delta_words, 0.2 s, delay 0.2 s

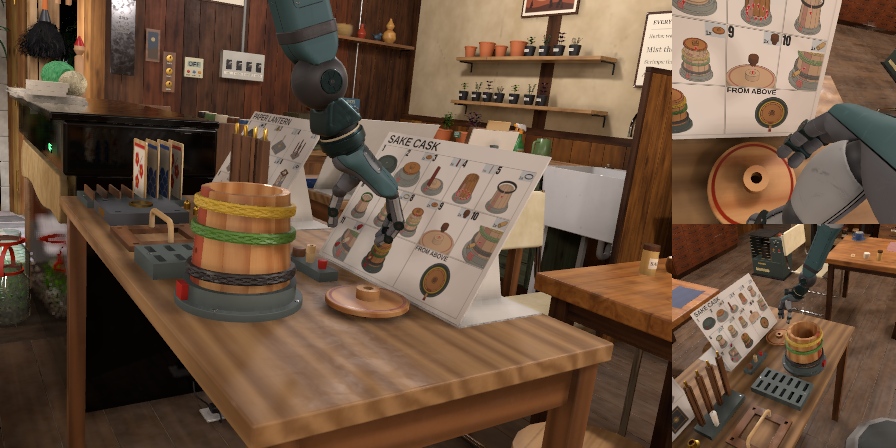R 51 189 909, -18 92 33, 98 21 -5, 60, tips 15 9 125, 21 84 126, 4 84 125. Base. Camera 323, 2 20 98, 100 -9 0

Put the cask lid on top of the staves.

R right 25 down 37 away 18 tipnear 9 ccw 22 tipright 10 open 1t500500500i500500500m500500500
